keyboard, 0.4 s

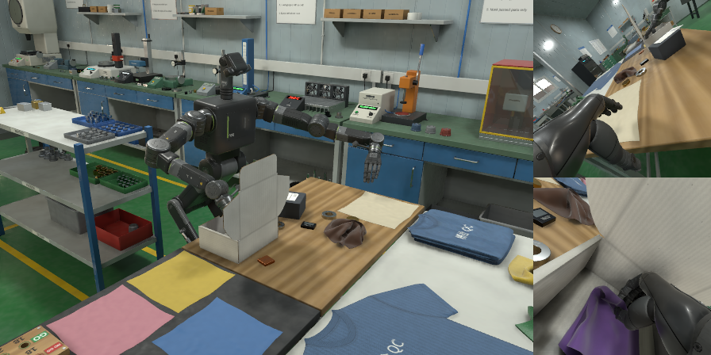R -63 816 1451, 14 98 -11, 79 -18 -59, 8, tips 15 38 123, 21 63 124, 4 60 125, -13 58 122, -28 60 109. L 484 779 1972, -12 94 -33, 28 35 89, 96, tips 15 10 123, 21 -102 126, 4 -103 125, -13 -104 122, -28 -102 103. Base. Camera 1659, 0 36 93, 100 -1 0

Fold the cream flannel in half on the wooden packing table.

R> r13 w1 i1 j1 z4 thumb 0 -2 1 index 0 0 1
